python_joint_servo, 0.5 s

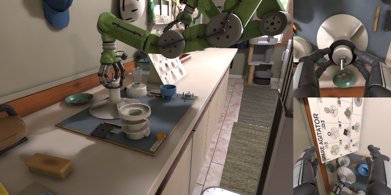R joints 17 -33 96 76 130 146 -70, 488 -288 1225, 47 0 -88, -88 1 -47, 126, tips 18 -74 147, 18 74 147, -18 74 147, -18 -74 147. L joints -1 26 38 47 124 143 29, 620 190 1053, 0 0 -100, 8 100 0, 57, tips 19 36 146, 18 -37 147, -18 -34 147, -18 36 146. Torso joints 841. Base. Camera 79 870 1299, 44 -82 -36, -89 -46 -3
right.servo_j([0.303, -0.583, 1.679, 1.330, 2.273, 2.547, -1.228])
right.gripper.move(0.126)
right.move_thumb(0.018, -0.074, 0.147)
right.move_index(0.018, 0.074, 0.147)
right.move_middle(-0.018, 0.074, 0.147)
right.move_ring(-0.018, -0.074, 0.147)
left.servo_j([-0.012, 0.447, 0.659, 0.824, 2.157, 2.501, 0.513])
left.gripper.move(0.057)
left.move_thumb(0.019, 0.036, 0.146)
left.move_index(0.018, -0.037, 0.147)
left.move_middle(-0.018, -0.034, 0.147)
left.move_ring(-0.018, 0.036, 0.146)
torso.move(0.841)
base.move(0.000, 0.000, 0.000)

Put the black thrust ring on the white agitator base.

right.servo_j([0.303, -0.585, 1.680, 1.331, 2.273, 2.548, -1.228])
left.servo_j([-0.012, 0.449, 0.553, 0.869, 2.246, 2.381, 0.602])
left.gripper.move(0.042)
left.move_thumb(0.018, 0.016, 0.142)
left.move_index(0.018, -0.008, 0.139)
left.move_middle(-0.018, -0.007, 0.139)
left.move_ring(-0.018, 0.010, 0.139)
